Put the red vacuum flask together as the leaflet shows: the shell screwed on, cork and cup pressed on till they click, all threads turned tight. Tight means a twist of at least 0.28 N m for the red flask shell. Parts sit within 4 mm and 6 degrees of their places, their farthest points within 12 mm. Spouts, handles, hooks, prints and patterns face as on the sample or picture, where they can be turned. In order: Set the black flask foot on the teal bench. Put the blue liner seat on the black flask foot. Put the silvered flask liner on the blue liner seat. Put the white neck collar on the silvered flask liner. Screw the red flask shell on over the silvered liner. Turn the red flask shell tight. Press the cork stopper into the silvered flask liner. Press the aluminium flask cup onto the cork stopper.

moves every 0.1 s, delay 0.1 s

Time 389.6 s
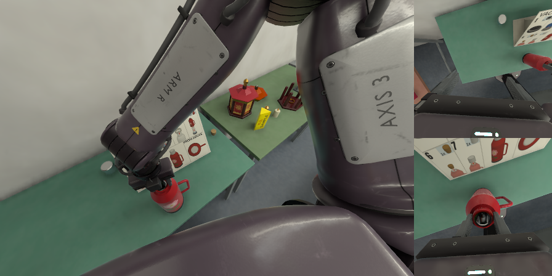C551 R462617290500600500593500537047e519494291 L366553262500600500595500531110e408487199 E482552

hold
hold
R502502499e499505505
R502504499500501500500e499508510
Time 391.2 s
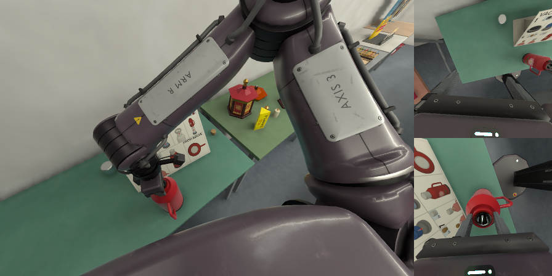C551 R462617290501600500513500401047e523509309 L366553262500600500595500531110e408487199 E482552

R501505500501551501500
R501505500501551501500
R501505500501550501500
R501505500501550500500e499514507
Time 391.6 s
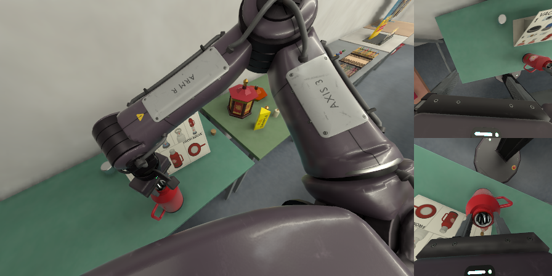C551 R461617290500600500442500419047e524516314 L366553262500600500595500531110e408487199 E482552

R501505500501551500500e498508503
R501505500501551500500e498509504
R501505501501550500500e499513506
R501505501500550500500e499516507
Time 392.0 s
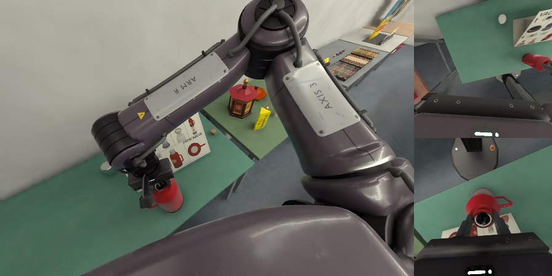C551 R461617290500600500402500482046e525519316 L366553262500600500595500531110e408487199 E482552

R502505500500550500500e499515506
R502505500500551500500e499510504
R502505500500551500500e498503500
R502505500500551500500e498500499
